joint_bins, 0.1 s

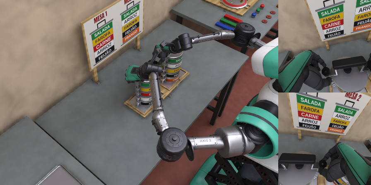R joints 98 18 -80 86 52 -82 97, 618 36 237, 13 32 -94, 92 -40 -1, 10, tips 15 29 124, 15 63 125, 7 45 63, -10 43 56, -22 41 51. L joints 104 54 -88 99 69 -62 71, 620 178 237, 9 -34 -94, -97 -25 0, 20, tips 15 -22 124, 15 -71 125, 6 -44 73, -10 -41 64, -22 -40 58. Torso joints 220. Base. Camera 36 869 1201, 41 -50 -76, -77 -64 0

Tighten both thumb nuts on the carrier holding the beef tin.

128 128 128 128 128 128 128 0 128 128 128 128 128 128 128 128 128 128 128 128 128 128 128 128 128 128 128 128 128 128 53 128 128 128 128 128 128 128 129 129 128 128 128 128 128 128 128 128 128 128
